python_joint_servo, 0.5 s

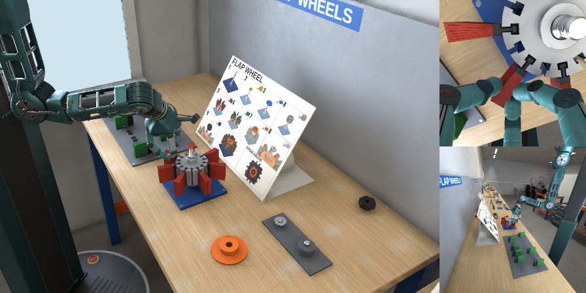R joints -19 -6 108 39 -80 117, 338 175 90, 2 8 -100, -12 -99 -8, 10, tips 0 -22 153, 8 5 149, -8 5 151. Torso joints 831. Base. Camera 833 -650 765, -31 77 -56, 93 37 0
arm.servo_j([-0.340, -0.113, 1.883, 0.688, -1.399, 2.040])
arm.gripper.move(0.010)
arm.move_thumb(0.000, -0.022, 0.153)
arm.move_index(0.008, 0.005, 0.149)
arm.move_middle(-0.008, 0.005, 0.151)
torso.move(0.831)
base.move(0.000, 0.000, 0.000)

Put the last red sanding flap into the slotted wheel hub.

arm.servo_j([-0.350, -0.109, 1.910, 0.683, -1.415, 2.063])
arm.gripper.move(0.018)
arm.move_thumb(0.000, -0.026, 0.153)
arm.move_index(0.013, 0.007, 0.150)
arm.move_middle(-0.013, 0.007, 0.151)
